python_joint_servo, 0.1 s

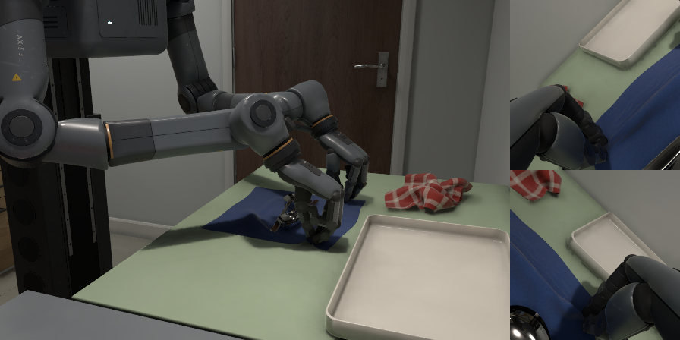R joints 9 21 -41 100 -1 -63 40, 532 -87 17, 0 0 -100, 99 15 0, 0, tips 16 36 124, 24 49 124, 6 47 125, -13 41 66. L joints 2 17 -29 102 2 -61 23, 534 133 17, 1 -1 -100, -98 20 -1, 0, tips 16 -37 124, 24 -50 125, 6 -47 125, -13 -40 66. Torso joints 726. Base. Camera 715 -835 333, -36 90 -26, 93 37 0
right.servo_j([0.161, 0.370, -0.710, 1.744, -0.018, -1.100, 0.704])
right.gripper.move(0.000)
right.move_thumb(0.016, 0.036, 0.124)
right.move_index(0.024, 0.049, 0.124)
right.move_middle(0.006, 0.047, 0.125)
right.move_ring(-0.013, 0.041, 0.066)
left.servo_j([0.043, 0.293, -0.502, 1.780, 0.040, -1.058, 0.407])
left.gripper.move(0.000)
left.move_thumb(0.016, -0.037, 0.124)
left.move_index(0.024, -0.050, 0.125)
left.move_middle(0.006, -0.047, 0.125)
left.move_ring(-0.013, -0.040, 0.066)
torso.move(0.726)
base.move(0.000, 0.000, 0.000)

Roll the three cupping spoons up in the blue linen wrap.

right.servo_j([0.162, 0.370, -0.711, 1.728, -0.019, -1.089, 0.705])
right.move_thumb(0.022, 0.076, 0.103)
right.move_index(0.022, 0.029, 0.114)
right.move_middle(0.006, 0.029, 0.113)
right.move_ring(-0.013, 0.041, 0.064)
left.servo_j([0.044, 0.291, -0.502, 1.764, 0.038, -1.045, 0.408])
left.move_thumb(0.022, -0.076, 0.103)
left.move_index(0.022, -0.028, 0.114)
left.move_middle(0.006, -0.030, 0.112)
left.move_ring(-0.013, -0.040, 0.063)
